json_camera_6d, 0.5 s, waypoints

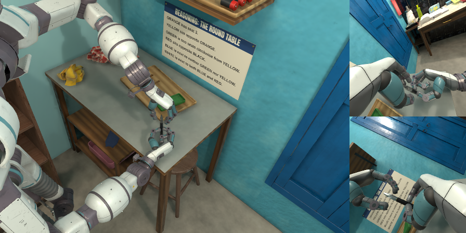R -61 55 1349, -6 -84 55, 100 -4 5, 0, tips 24 43 134, 27 68 136, 8 56 79. L -63 7 1296, -9 67 73, -98 -19 6, 36, tips 21 -30 153, 34 -86 155, 9 -86 154. Base. Camera 1110, 8 -69 -72
{"right": {"position": [-0.061, 0.055, 1.349], "rotation": [0.026, -0.547, -0.837, 0.998, -0.035, 0.054], "gripper": 0.000, "thumb": [0.024, 0.043, 0.134], "index": [0.027, 0.068, 0.136], "middle": [0.008, 0.056, 0.079]}, "left": {"position": [-0.063, 0.007, 1.296], "rotation": [-0.184, 0.712, -0.677, -0.979, -0.192, 0.063], "gripper": 0.036, "thumb": [0.021, -0.030, 0.153], "index": [0.034, -0.086, 0.155], "middle": [0.009, -0.086, 0.154]}, "base": [0.000, 0.000, 0.000]}

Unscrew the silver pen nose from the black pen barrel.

{"right": {"position": [-0.060, 0.055, 1.348], "rotation": [0.027, -0.547, -0.837, 0.998, -0.035, 0.054], "gripper": 0.000, "thumb": [0.025, 0.053, 0.129], "index": [0.029, 0.057, 0.129], "middle": [0.008, 0.056, 0.079]}, "left": {"position": [-0.061, 0.005, 1.296], "rotation": [-0.699, 0.473, -0.536, -0.710, -0.547, 0.444], "gripper": 0.036, "thumb": [0.022, -0.031, 0.153], "index": [0.034, -0.086, 0.155], "middle": [0.009, -0.086, 0.154]}, "base": [0.000, 0.000, 0.000]}
